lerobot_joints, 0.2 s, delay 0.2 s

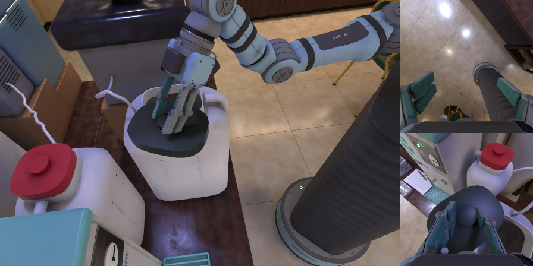R joints 75 39 67 26 -108 -8, 550 -491 1323, 61 -10 -79, -17 -99 -1, 42. L joints 105 19 3 -5 -108 -20, 522 387 1270, 0 0 -100, 0 -100 0, 120. Torso joints 487. Camera 728 -220 1680, -42 -43 -80, -63 77 -8
{"right_j1.pos": 75.5, "right_j2.pos": 38.7, "right_j3.pos": 67.3, "right_j4.pos": 26.0, "right_j5.pos": -107.7, "right_j6.pos": -8.3, "right_grip.pos": 35, "left_j1.pos": 105.4, "left_j2.pos": 19.2, "left_j3.pos": 2.9, "left_j4.pos": -5.2, "left_j5.pos": -107.6, "left_j6.pos": -20.2, "left_grip.pos": 100, "t1.pos": 486.6}

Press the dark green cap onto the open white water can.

{"right_j1.pos": 79.8, "right_j2.pos": 52.1, "right_j3.pos": 56.0, "right_j4.pos": 41.0, "right_j5.pos": -109.5, "right_j6.pos": -30.9, "right_grip.pos": 27, "left_j1.pos": 104.9, "left_j2.pos": 19.2, "left_j3.pos": 3.9, "left_j4.pos": -5.1, "left_j5.pos": -108.1, "left_j6.pos": -20.3, "left_grip.pos": 100, "t1.pos": 486.6}
